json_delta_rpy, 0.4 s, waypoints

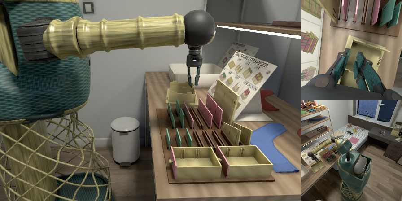R 740 69 117, -4 -20 -98, -96 27 -1, 22. Base. Camera 299 -1028 460, 17 91 -37, 98 -18 1

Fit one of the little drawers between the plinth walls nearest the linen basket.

{"arm": {"position": {"x": -62.7, "y": -133.0, "z": -1.0}, "rotation": {"roll": 2.7, "pitch": 0.1, "yaw": 1.6}}}
